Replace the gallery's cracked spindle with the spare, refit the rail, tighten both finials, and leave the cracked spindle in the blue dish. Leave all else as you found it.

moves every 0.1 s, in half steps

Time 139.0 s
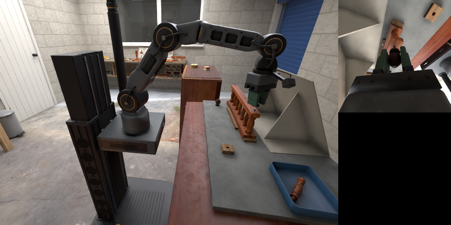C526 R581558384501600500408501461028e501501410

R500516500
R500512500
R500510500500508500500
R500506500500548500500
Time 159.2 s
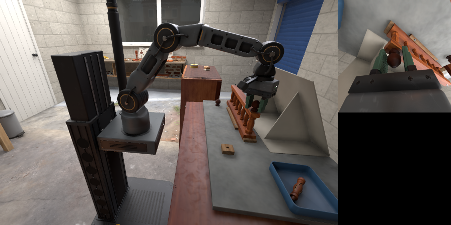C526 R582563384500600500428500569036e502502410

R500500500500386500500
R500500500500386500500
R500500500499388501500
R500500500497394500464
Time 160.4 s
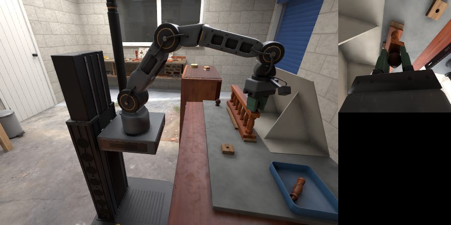C526 R582563384500600500403500476028e502502409

R499500501501602499500
R500500500501606499500
R500500500501608499500
R500500500501608499500
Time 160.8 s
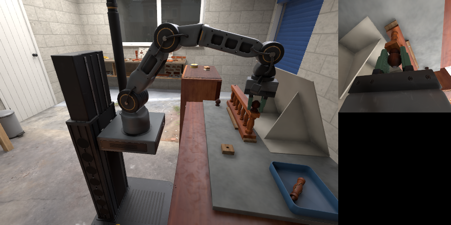C526 R582563384500600500415500553028e502502410

R500500500501606499500
R500500500501606499500
R500500500501606499500
R500500500500606500500
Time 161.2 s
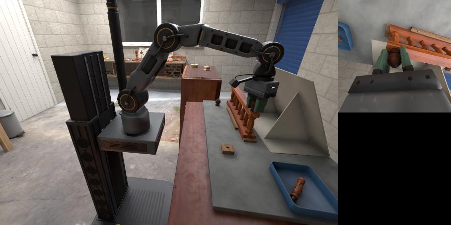C526 R581563384500600500481500598028e502502410

R500500500500608500500
R500500500501608499500
R500500500501606499500
R500500500501606499500
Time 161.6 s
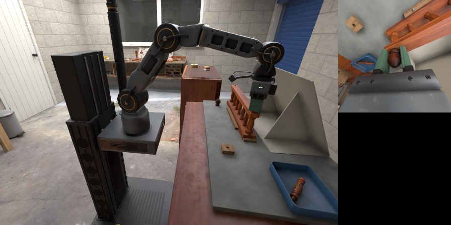C526 R581563384500600500559501581028e502502409

R500500500501604499500
R500500500501600499500
R500500500501588499500
R500500500501572499500
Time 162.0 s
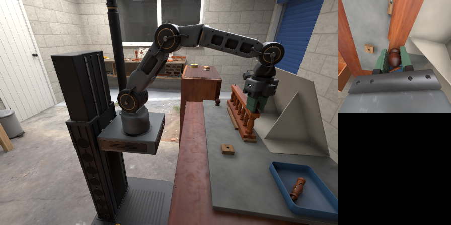C526 R582563384499600500598501519028e502502409

R500500500500544500500
hold
hold
hold
R500500500500504500520
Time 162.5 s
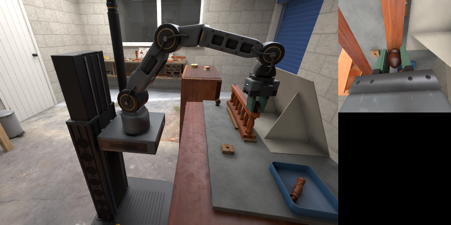C526 R582563384499600500600501501028e502502409

hold
hold
hold
hold
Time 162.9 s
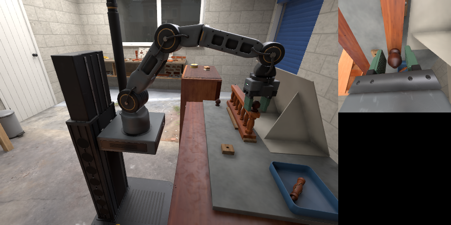C526 R582563384499600500600501500048e502502409

hold
hold
hold
R500474500
R497452506500496500500
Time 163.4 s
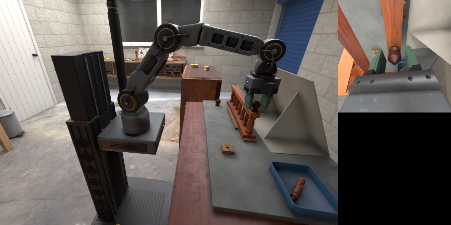C526 R582559384499600500600501500048e502502409

R493448529500484500500
R490458556500468500500
R488474583500452500500
R484492601500442500500
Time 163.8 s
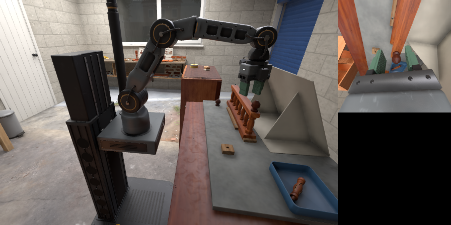C526 R579552398500600500596500528048e497498414

R483500609500436500500
R482500610501436501500
R482500610501436501500
R482500610500436500500
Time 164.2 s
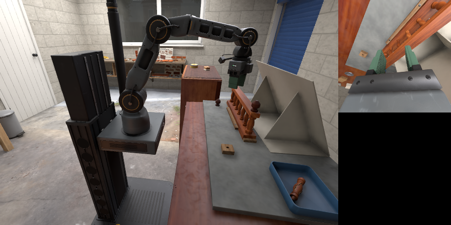C526 R575552423500600500570500571048e492495422

R483500609500436500500
R485504607501436501500
R489518600501438501500
R492534590500440500505
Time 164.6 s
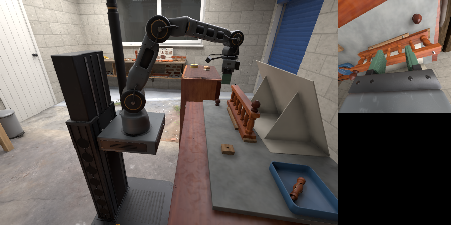C526 R572555445500600499529501596048e490494429

R497554578500442500500
R502570566501444501509
R506584556501446501500
R507588549501450499500
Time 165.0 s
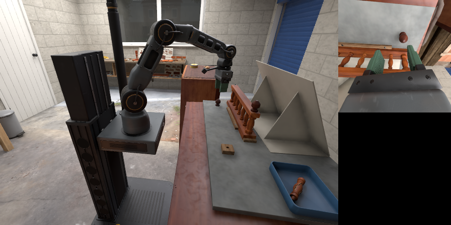C526 R572571460499600500486500599057e495497434

R505576539501458499500
R506556529501470499503
R504534517500482500500
R500516508500490500500
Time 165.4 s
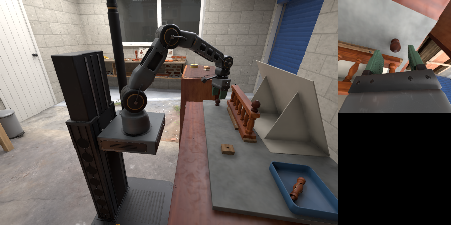C526 R573582465500600500466500594060e500501438

R500506503
hold
hold
hold
hold
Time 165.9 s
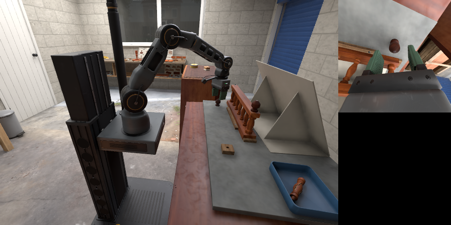C526 R573582466500600500465500594060e500501438

R501520499500500500487
R501540499500500500481
R501546499
R501540501501500499480
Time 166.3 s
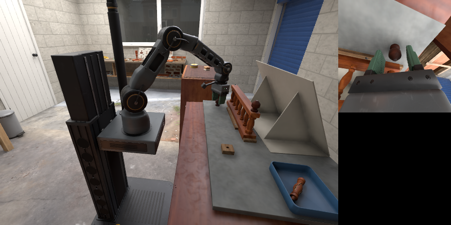C526 R574590465500600500465500594049e502503439

R500528500
R500516500500500500500
hold
R500500500
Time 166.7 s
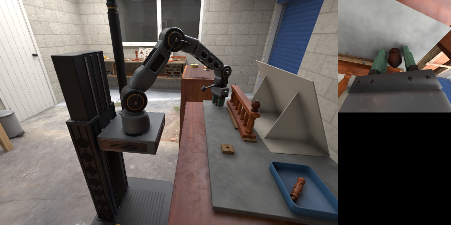C526 R574593465500600500465500594040e504504440

R500498500500500500460
hold
R500500500
hold
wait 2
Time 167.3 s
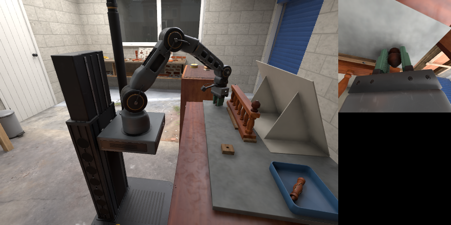C526 R574593465500600500465500594028e504504440

R499474499
R500446500500496500500
R501418501500478500500
R504400504500458500500
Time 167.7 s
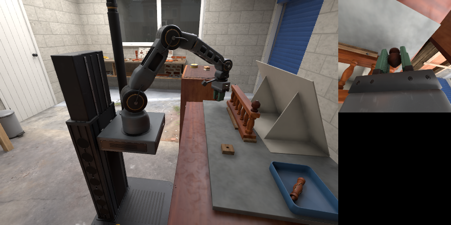C526 R574583466500600500458500591028e500501438

R507390507497432500500
R509392508497412500500
R520404507499402501500
R537422504500400500500
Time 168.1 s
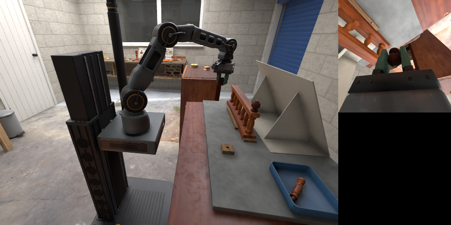C526 R576559467500600500413500550028e498500438

R562456499500398500500
R579484496499400499500
R575504494499416499500
R555512495499438499500
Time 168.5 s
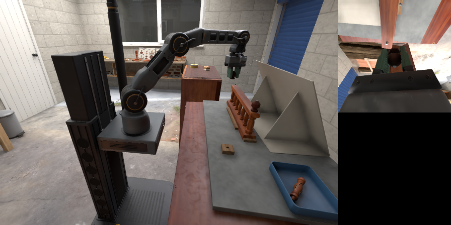C526 R591553467500600500402500480028e511510440

R530514497500462500500
R511512499500482500500
R503506500
R500504500500498500500
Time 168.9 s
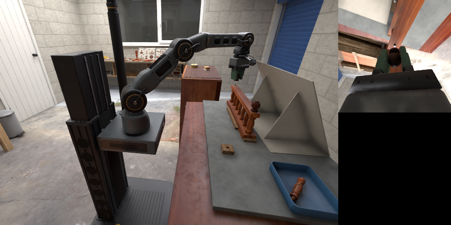C526 R595555466500600500407500462028e515514441

hold
hold
hold
R500510500
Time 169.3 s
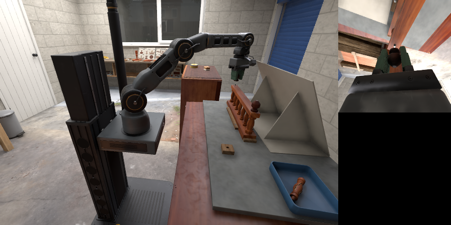C526 R595556466500600500408500462028e515514441

R500520500
R500522500
R500516500
R500512500
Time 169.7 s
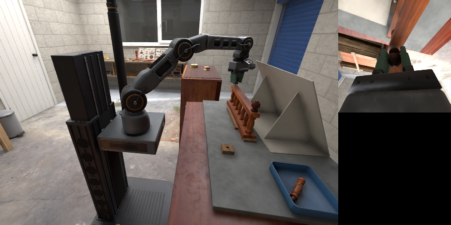C526 R595560466500600500408500462028e515514441

R500508500499508499500
R500504500500548500500
R500502500501590499500
R500502500501610499500
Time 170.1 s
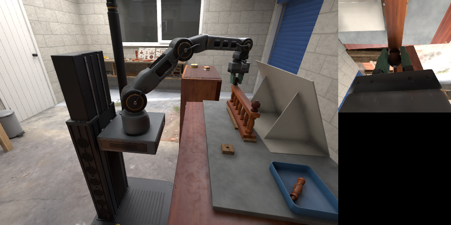C526 R595561466500600500400500508028e515514441

R501500501501614499500
R501500501501612499500
R501500501501612499500
R501500501501614499500
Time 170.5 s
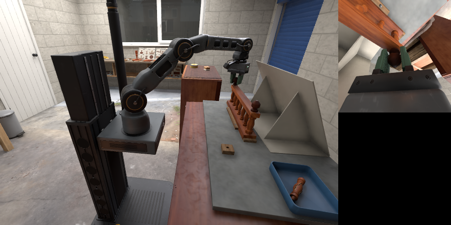C526 R595561466500600499442500581028e515514441

R501500501501614499500
R500500500501614499500
R500500500501614499500
R500500500503614500500
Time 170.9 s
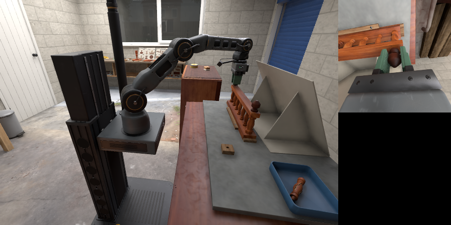C526 R595561466500600499525501597028e515514441

R501500501503614500500
R501500501503614500500
R499500501504614498500
R499500501504612498500
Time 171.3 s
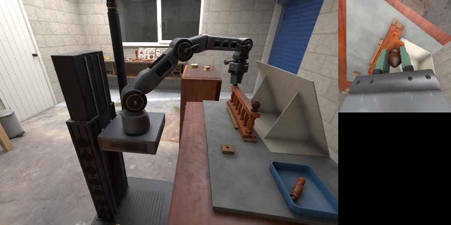C526 R595561466500600500585501553028e515514441

R501500501503614500500
R501500501503614500500
R501500501503606500500
R500500500501566499500
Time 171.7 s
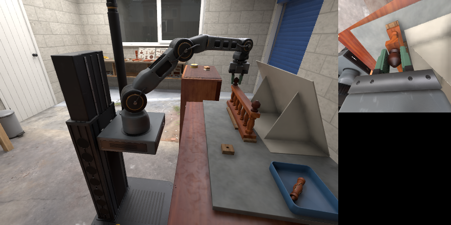C526 R595561466500600501594501466028e515514441

hold
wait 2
R500500500500500500510
R500500500500500500508
hold
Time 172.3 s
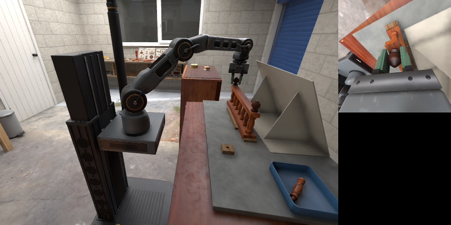C526 R595561466500600500593500462031e515514441

hold
hold
hold
R500500500500474500500
R500498500499428499500
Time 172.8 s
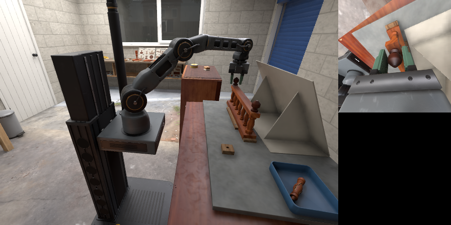C526 R595561466500600500595500470036e515514441

R500498500499398499500
R500498500499388501500
R500500500499386501500
R500500500500386500500
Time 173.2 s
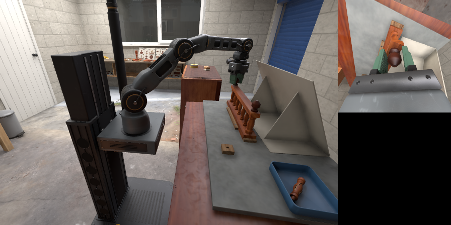C526 R595561466499600500587501550036e515514441

R500500500499386499500
R500500500499386499500
R500500500500388500500
R500500500500388500500
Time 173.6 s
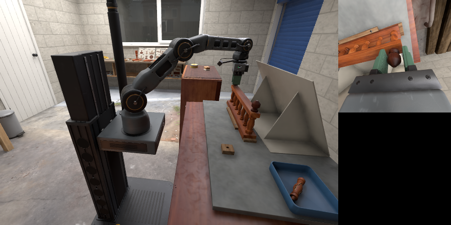C526 R595561467500600500518500598036e515514441

R500500500497386500500
R500500500497386500500
R500500500500386500500
R499500499500386500500
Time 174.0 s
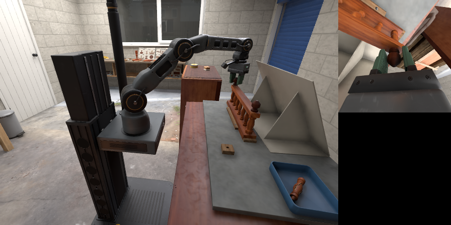C526 R595561467500600500436500577036e515514441

R500500500499388499500
R500500500499388499500
R500500500499386499500
R500498500499386499500
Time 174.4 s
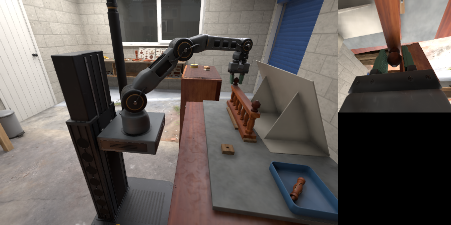C526 R595561466500600500400500501036e515513441

R500498500500412500464
R500500500500458500500
hold
hold
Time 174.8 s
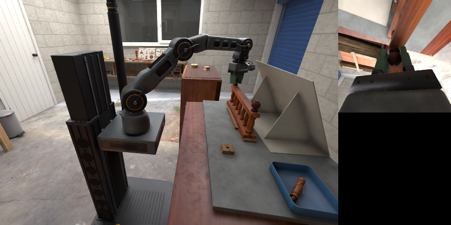C526 R595561466500600500408501461029e515513441

hold
hold
R500500500500526500500
R500500500500572500500
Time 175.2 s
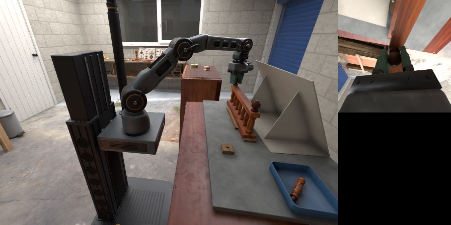C526 R595561466501600500403500477029e515513441

R500500500500604500500
R500500500501612501500
R500500500501614501500
R500500500501614501500
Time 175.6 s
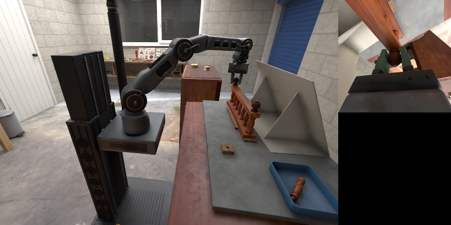C526 R595561466500600499419501558029e515514441

R499500499503612500500
R497500500503612500500
R499500501503614500500
R499500501504614501500
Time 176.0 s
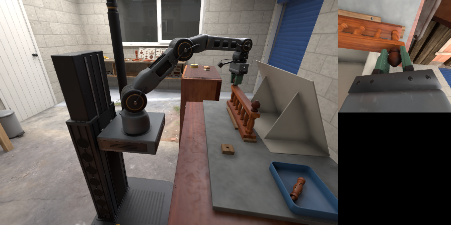C526 R595561466500600499492501600029e515514441

R499500501504614501500
R499500501503614500500
R499500501503614500500
R500500503503614500500
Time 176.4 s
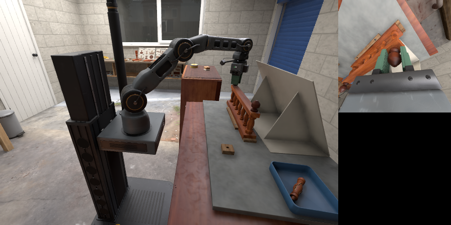C526 R595561466499600499572501570029e515514441

R501500501503612500500
R500500503504614498500
R500500503503614497500
R500500503501614499500
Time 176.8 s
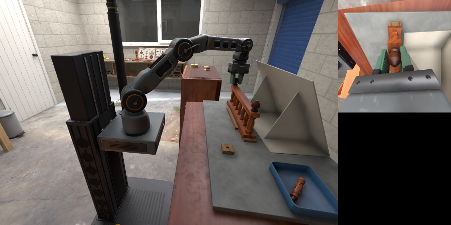C526 R595561466499600500599501490029e515514441

R503500503501588499510
R503500503501540499507
hold
hold
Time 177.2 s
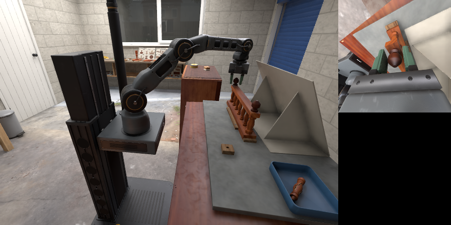C526 R595561467499600500592501462038e515514441

hold
hold
R500500500500474500500
R500500500500428500500
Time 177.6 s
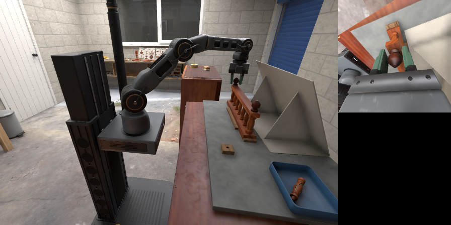C526 R595561467500600500597500477036e515514441

R499500499499396499500
R499500499499388499500
R500500500500388500500
R500500500499386501500
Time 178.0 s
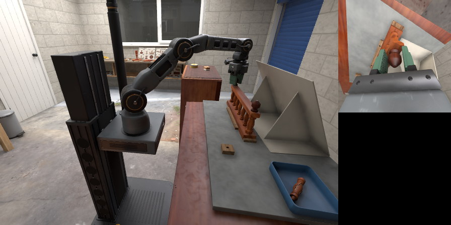C526 R595561467500600500587500549036e515514441

R501500499497386500500
R500500500499386499500
R500500500500388500500
R500500500500388500500
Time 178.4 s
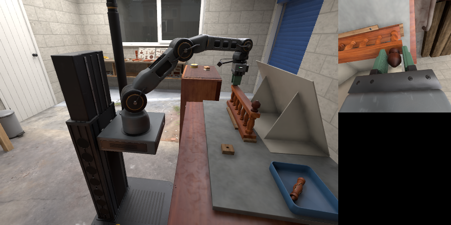C526 R595561466500600500507500600036e515514441

R500500500499386499500
R500498500499386499500
R500498500497386500500
R500500500497388500500
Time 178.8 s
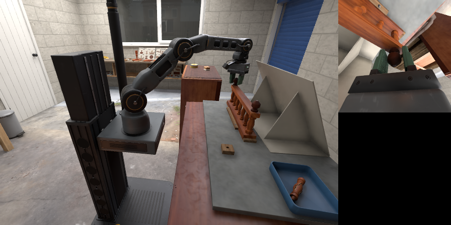C526 R595561466500600499428501569036e515514441

R500500500500386500500
R500500500500386500500
R501500499499388499500
R500500500499388499500
